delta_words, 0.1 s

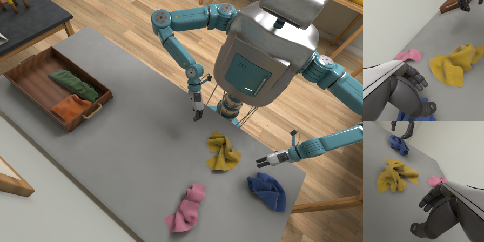R 177 866 520, 1 100 -5, 18 -5 -98, 38, tips 15 20 124, 21 73 125, 4 74 125. L 504 875 284, -7 99 15, 92 0 40, 38, tips 15 -21 124, 21 -73 125, 4 -73 125. Base. Camera 1792, 10 87 48, 99 -12 0

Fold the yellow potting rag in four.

R right 32 down 12 near 11 tipaway 1 ccw 5 close 7t500503500i500497500m500498501 L left 16 down 10 away 14 tipnear 1 cw 1 tipright 1 close 7t500496500i500504500m500503500
